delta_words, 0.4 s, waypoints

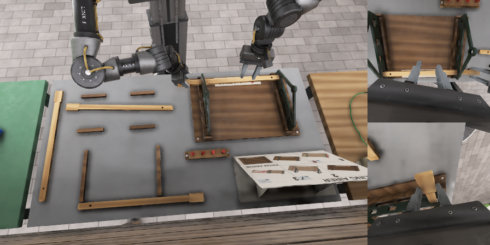R 29 847 535, 42 91 3, -7 0 100, 35. L 273 696 473, -3 98 -20, -99 0 15, 36. Base. Camera 920, 2 93 36, 100 -2 0

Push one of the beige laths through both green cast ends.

R right 45 away 4 tipaway 0 close 35 L right 0 B500500500
